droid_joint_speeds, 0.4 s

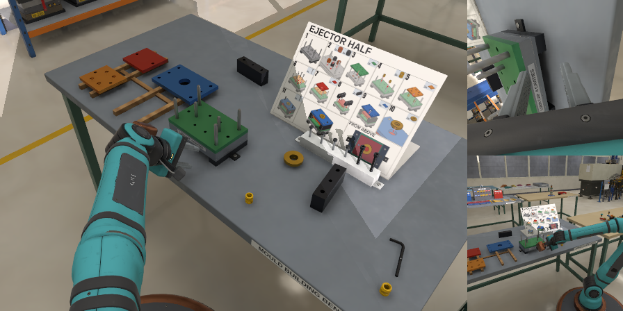R joints -68 -30 137 -49 50 -17, 322 308 60, 71 22 -67, -62 -25 -74, 40. Base. Camera 25 -404 793, 38 62 -69, 86 -51 1

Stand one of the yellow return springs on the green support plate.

[0.65, -0.09, -0.09, 1.04, 0.21, -1.35, 0.64, 0.000, 0.000, 0.000]
